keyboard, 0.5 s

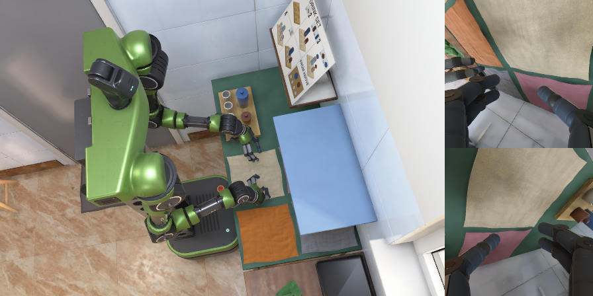R -44 1704 529, 18 76 62, -64 -40 66, 52, tips 0 -35 146, 12 34 146, -12 34 147. L -58 1690 673, 41 70 -59, 33 49 81, 51, tips 0 35 145, 12 -34 146, -12 -34 146. Base. Camera 1825, -12 91 39, 99 13 0

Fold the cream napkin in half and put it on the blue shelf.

R> a10 f18 s1 k11 q15 l2 x1 L> a14 f21 i13 e17 x1
